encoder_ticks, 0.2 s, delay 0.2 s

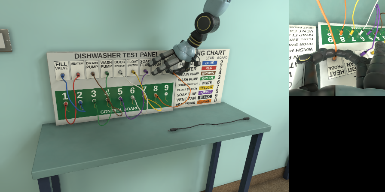R joints 26 42 15 119 -29 -10 -61, 750 -105 227, 53 10 -84, 20 95 24, 0, tips 0 -16 157, 30 116 164, 0 7 159, -30 115 164. Torso joints 705. Camera 118 626 450, 70 -62 -34, -66 -75 3
2343,2520,2214,3403,1713,1929,1351,0,0,-16,157,30,116,164,0,7,159,-30,115,164,705

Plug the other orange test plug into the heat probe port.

2355,2525,2228,3386,1704,1946,1354,0,0,-9,155,30,112,167,0,-3,154,-30,112,166,705
